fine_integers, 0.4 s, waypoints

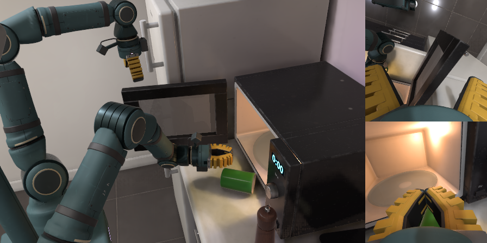R 601 121 137, 91 -41 -4, -41 -91 0, 0. L 388 371 376, 0 0 -100, 0 100 0, 87. Camera 252 -584 803, 23 80 -55, 94 -34 -9
60067,12117,13694,20305,-4318,19530,0,38764,37089,37566,12,-31413,-1,8696

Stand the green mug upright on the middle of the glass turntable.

60451,11728,13064,22173,-5533,17706,4000,38752,37088,37580,13,-31416,-1,8702
